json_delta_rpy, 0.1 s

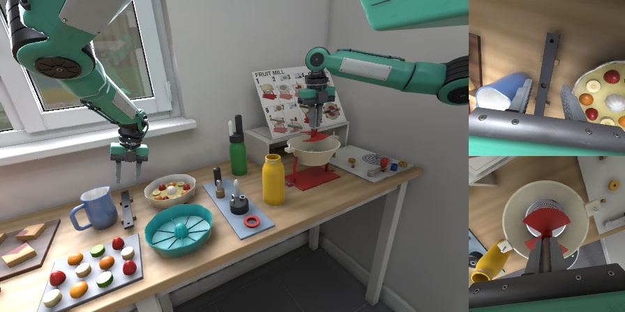R 530 -97 218, 0 0 -100, -9 -100 0, 11. L 620 563 102, -6 30 -95, 20 -93 -30, 46. Base. Camera -135 365 440, 90 -22 -39, -27 -96 -8

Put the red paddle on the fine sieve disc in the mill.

{"right": {"position": {"x": 0.6, "y": 0.2, "z": -6.8}, "grip": 0.00}}
